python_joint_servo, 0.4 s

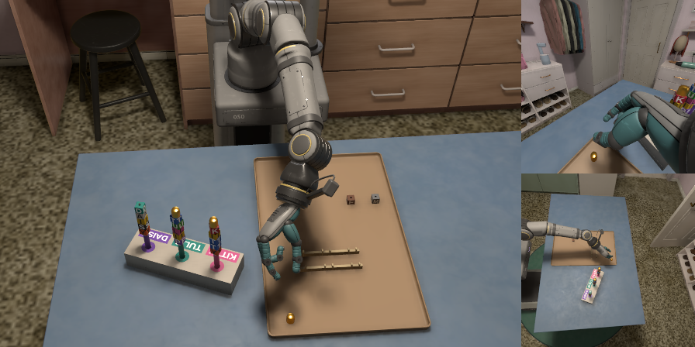R joints -13 52 -10 59 134 -33 -52, 748 13 971, 65 22 -73, 31 -95 -1, 13, tips 13 21 105, 12 58 106, 6 37 63. Torso joints 515. Base. Camera 1371 -81 1852, -70 5 -71, 8 100 0
arm.servo_j([-0.223, 0.909, -0.175, 1.024, 2.341, -0.574, -0.910])
arm.gripper.move(0.013)
arm.move_thumb(0.013, 0.021, 0.105)
arm.move_index(0.012, 0.058, 0.106)
arm.move_middle(0.006, 0.037, 0.063)
torso.move(0.515)
base.move(0.000, 0.000, 0.000)

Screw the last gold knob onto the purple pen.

arm.servo_j([-0.331, 1.047, -0.384, 1.141, 2.219, -0.298, -0.614])
arm.move_index(0.012, 0.057, 0.106)
arm.move_middle(0.005, 0.037, 0.063)
